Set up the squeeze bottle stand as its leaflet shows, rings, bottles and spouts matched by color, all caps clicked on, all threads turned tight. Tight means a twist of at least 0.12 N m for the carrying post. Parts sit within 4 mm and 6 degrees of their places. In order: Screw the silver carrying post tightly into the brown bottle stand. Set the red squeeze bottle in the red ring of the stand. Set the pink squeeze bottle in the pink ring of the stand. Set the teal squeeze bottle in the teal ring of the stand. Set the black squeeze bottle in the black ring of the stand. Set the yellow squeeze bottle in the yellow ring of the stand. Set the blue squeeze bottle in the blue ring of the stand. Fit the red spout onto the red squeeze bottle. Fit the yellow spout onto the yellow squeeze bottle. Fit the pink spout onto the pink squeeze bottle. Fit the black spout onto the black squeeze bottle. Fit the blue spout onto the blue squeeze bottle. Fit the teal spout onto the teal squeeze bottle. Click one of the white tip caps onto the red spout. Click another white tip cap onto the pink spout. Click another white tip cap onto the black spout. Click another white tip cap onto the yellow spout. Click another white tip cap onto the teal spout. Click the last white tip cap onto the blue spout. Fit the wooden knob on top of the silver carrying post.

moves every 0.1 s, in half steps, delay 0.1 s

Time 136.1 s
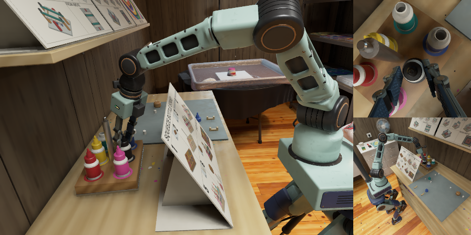C523 R447592425469593522557500582042e548506378

R500496500
R502486499
R504470499
R510452507e516486505
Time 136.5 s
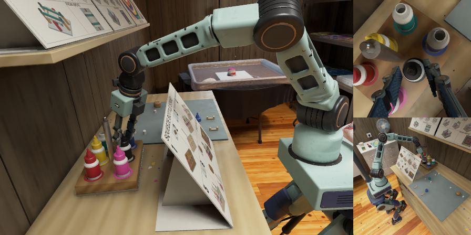C523 R447589425469593521557500582042e548506379

R519440518497498500506e519478516
R532442543495498496500
R543454571494498495500
R549474589492498496500
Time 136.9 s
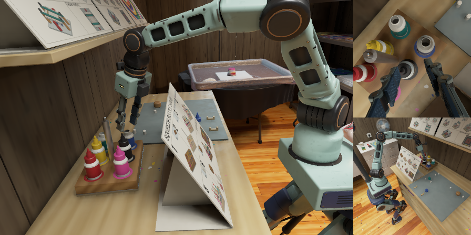C523 R453577432470594519556501583048e553501382

R551486592492498496500
R552494593494498495500
R552500593495498496500e502488546
R553504591495498496500e501490542
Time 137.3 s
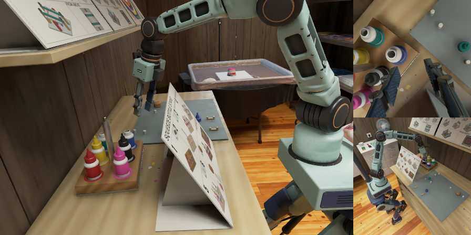C523 R462574450472595514554504584048e556495395

R557506590495500496500e502490543
R559508589496500498500e505492544
R561512589497498500500e507494542
R567520583e512492536
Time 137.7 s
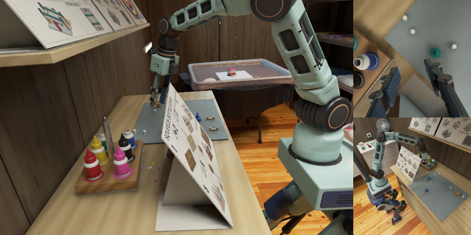C523 R476576472474596509553507584048e556493405

R570528577503500500500e516490531
R571534569507498502500e519488526
R575538567507498502500
R577542563507500502500
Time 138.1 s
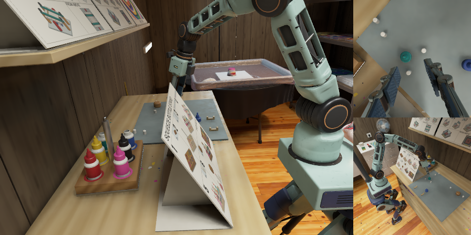C523 R492582489472595511552506585048e560491412

R577544563508500504500
R574542559510498503500
R572542556510498503500
R560536547507500502500
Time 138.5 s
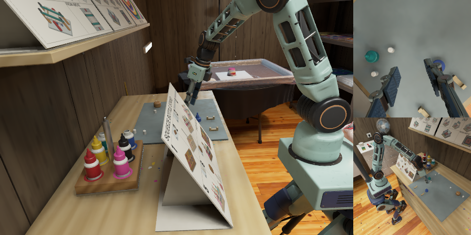C523 R508592503469594516551502586048e564489419

R550530537506500501500
R534520525
R518512514503500500500
R508506507
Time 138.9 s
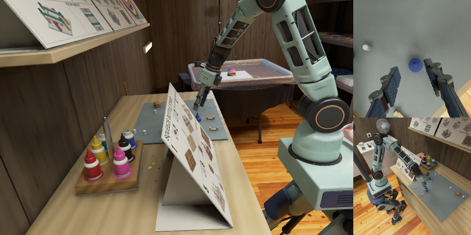C523 R518597510468593519551500586048e565489425

hold
hold
R498508501
R497520502e482510506
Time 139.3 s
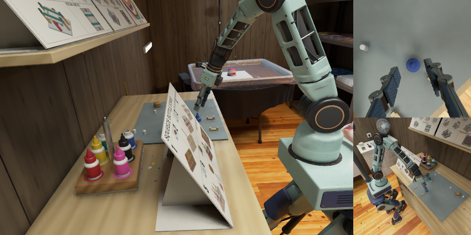C523 R518598511468593519551500586048e566489425

R494538502e472516513
R491550504500498500500e470518520
R494550505
R495542504
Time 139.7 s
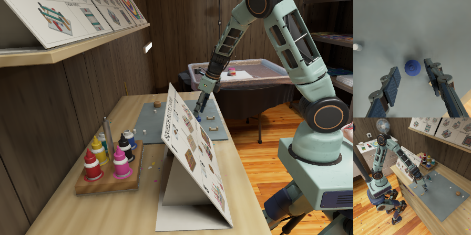C523 R517607512468593519550500587048e560492428

R496528501
R497518502
hold
hold
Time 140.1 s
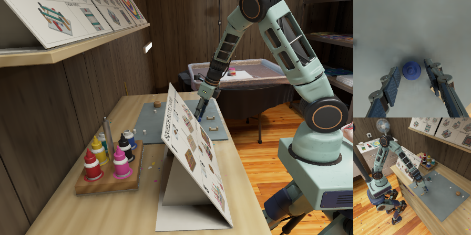C523 R516613512468593519550500587048e557494431

R499500498
R499500498500500500481
R500500500
hold
hold
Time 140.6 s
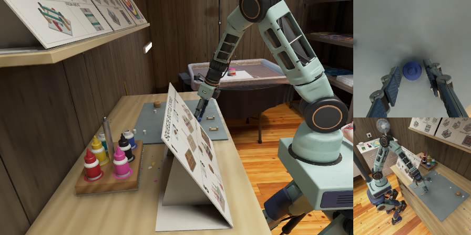C523 R516613512468593519550500587041e557495431

hold
hold
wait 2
R500488500
R496474498
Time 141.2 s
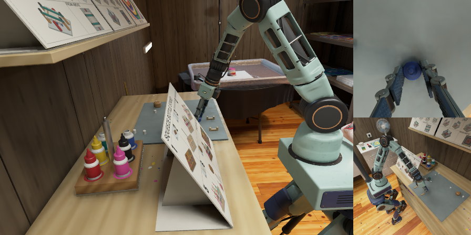C523 R516613512468593519550500587033e557495431

R483456488497500500500
R468442477496500498500
R451438464496502495500
R437444455495502494500
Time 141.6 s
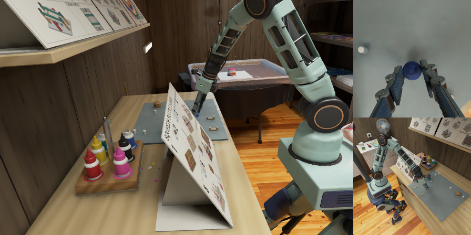C523 R512604509468593518550501587033e559492427

R427452449494500492500e479508458
R425456446492500493500e474512462
R424458445494500495500e475512466
R424460445494500495500
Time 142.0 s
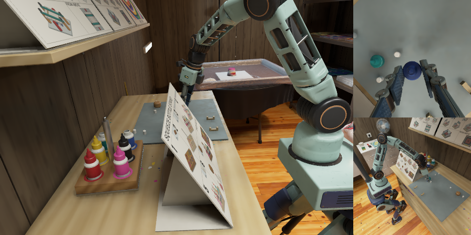C523 R497592498473595514551501586033e556493417

R425464443494502495500
R424466442495502496500
R426468438498500497500
R427472435498500497500
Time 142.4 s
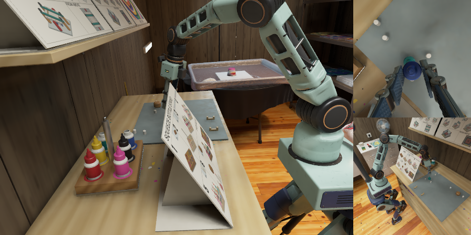C523 R481584486478597510552503585033e550497412

R429480431499500498500
R430486430501500502500
R432492426504500505500e483518460
R433500423506500505500
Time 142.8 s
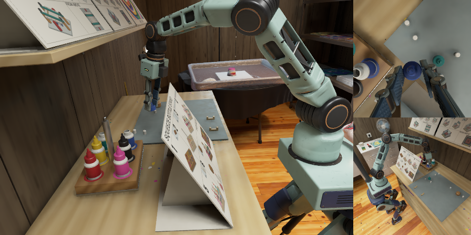C523 R465579471480597510552502585033e545500406

R437510425508498507500
R445518429508498511500
R456520438507498512500
R467518452507498512500
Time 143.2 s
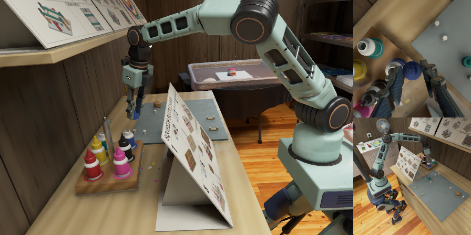C523 R451581454475595516552500586033e543504396

R479514468504498509500
R488508481
R496502491500500503500
hold
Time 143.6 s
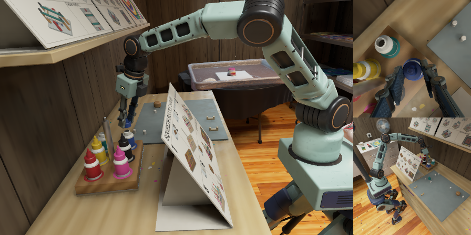C523 R446584446468593519551500586033e544505391

hold
hold
R501512502502500499490
R501522502502498499500
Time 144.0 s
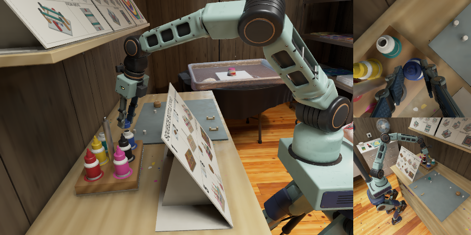C523 R446584446468593519551501586033e544504390

R500526500
R500524500
R500522500
R500520500
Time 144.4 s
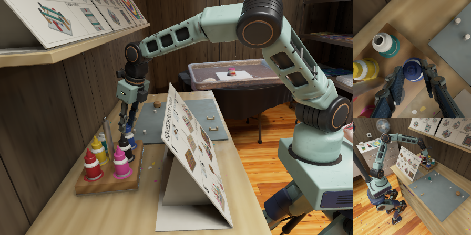C523 R446589446468593519550500587032e543505390

R500520500e491510492
R500522500e491510492
R500530500
R502536499
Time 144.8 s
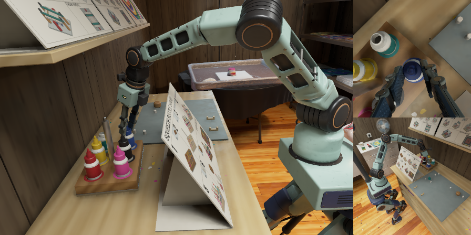C523 R446591446467592519550500587032e542506389

hold
R500534500
hold
hold
R500518500
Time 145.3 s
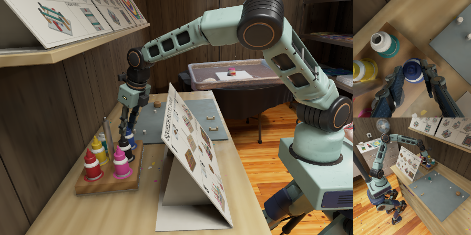C523 R446591446466592519550500587032e542506389

R500504500498500494510
R501500502
hold
hold
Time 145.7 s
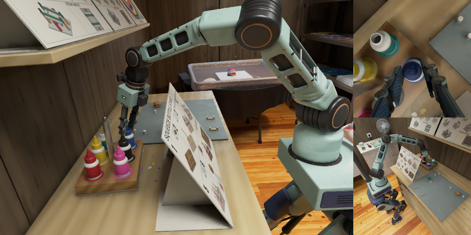C523 R446591446468593519550500587039e542506389

R502498499
R505488496
R509476498
R518456504499496498500
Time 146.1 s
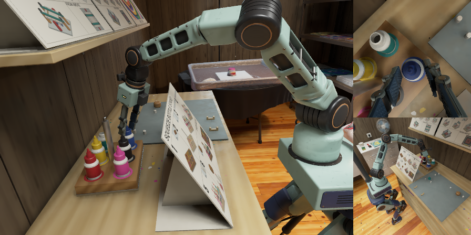C523 R446590446468593519550500587042e543506389

R524440515496492495506
R533442540492488496500
R538456564489486496500
R544476579489484498500
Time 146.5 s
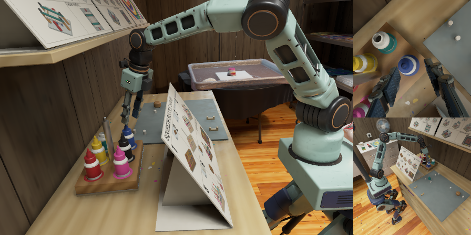C523 R452579450469594514545501589048e548500395

R545494584490482503500e511484562
R549510589493482508500e513486558
R552524586494484509500e516486555
R556536575500486513500e523484545
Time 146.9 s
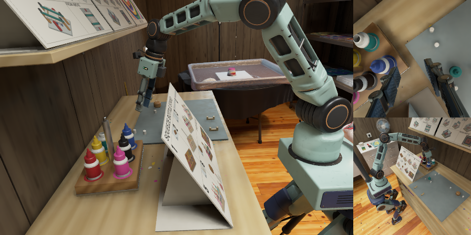C523 R462577468466594503533508594048e550496409

R559550563506486515500
R559558543513488518500
R559562529516492518500
R554556515515494516500
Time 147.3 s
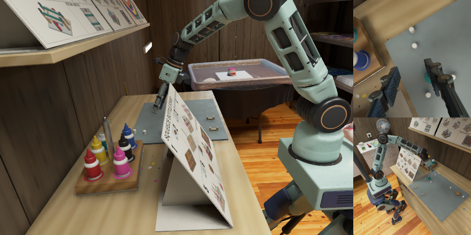C523 R474587482455589502522508597048e557492417

R542546509514496512500
R526532505510496507500
R517520502506498505500
R508508501
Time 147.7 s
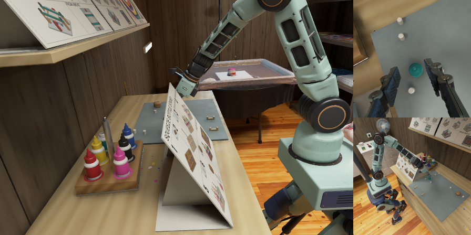C523 R483597484446583509518501598048e565489421

hold
hold
hold
R498510501
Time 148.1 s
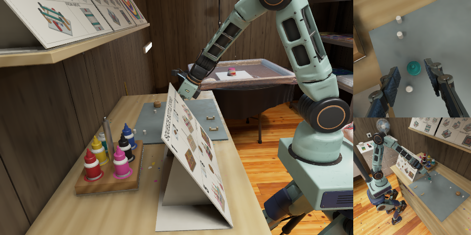C523 R484598485445583510518500598048e566488421

R496522501
R491538502
R487548502
R486548501
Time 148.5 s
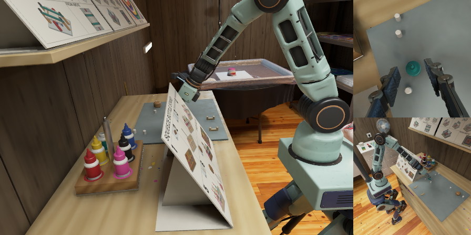C523 R483603485445583510518500598048e562490423

R488540501
R491528502
R494518502
hold
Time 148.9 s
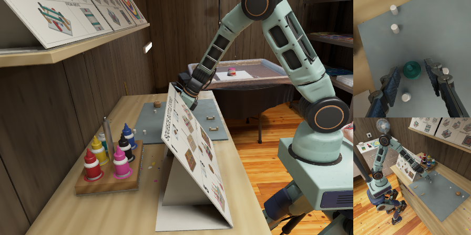C523 R481612485445583510518500598048e556494426

hold
hold
R500500500500500500481
hold
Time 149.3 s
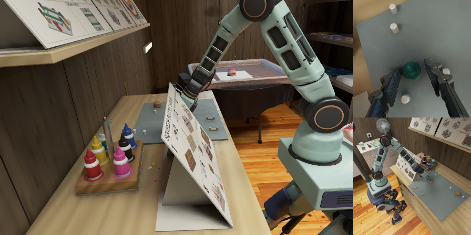C523 R480613485445583510518500598048e555494426

hold
hold
hold
hold
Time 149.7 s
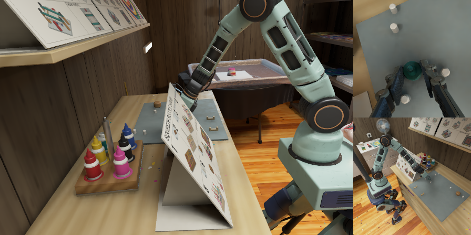C523 R480613485445583510518500598033e555494426

R500500500500500500496
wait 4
R495488496
R487474492499498498500
R468458487498494497500e496498478
R444448482495490496500e486506475
